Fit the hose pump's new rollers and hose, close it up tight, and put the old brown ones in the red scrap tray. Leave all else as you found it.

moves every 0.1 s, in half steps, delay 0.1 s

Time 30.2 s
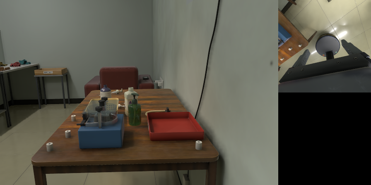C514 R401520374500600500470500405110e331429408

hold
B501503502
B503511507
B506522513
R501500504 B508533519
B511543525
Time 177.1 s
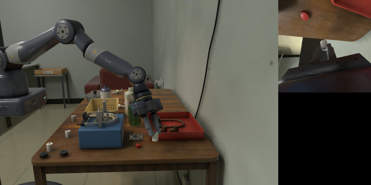C514 R509583440524587456588499547022e427487485

R397438577499580503500
R395440578501580502500
R394442581501582502500
R395444583501582502500
R396448584501580502500
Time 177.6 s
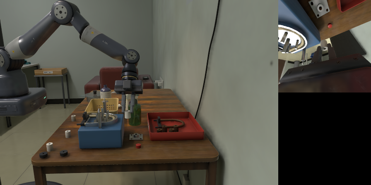C514 R479566462486587452595499470022e419465500

R412464571501568502500
R431482557501554502500
R462506531501532502500
R486522512
R497518502
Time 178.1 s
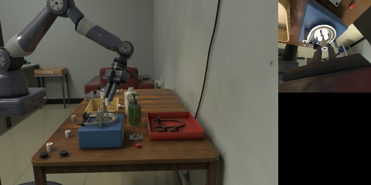C514 R463561476466586463572499431022e415460503

R498506501
hold
hold
R497504499
R496510498
R496512498
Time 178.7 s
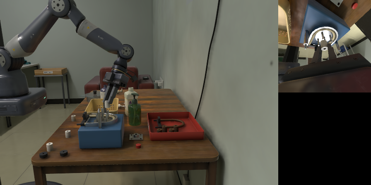C514 R462564477465586464572500430022e416462503

R499512498
R500514500
R498514501
R497510499
hold
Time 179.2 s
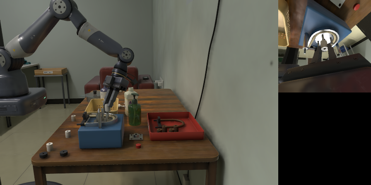C514 R462568476465586464572500430022e418464503

hold
hold
R498514501
R498530501
R497538499
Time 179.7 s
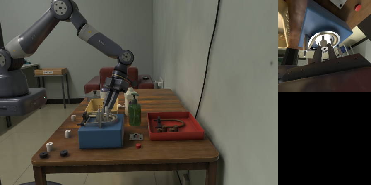C514 R462570476465586464572500430022e418465502

R497536499
R497520499
hold
R498500501
hold
R497500499502500499514
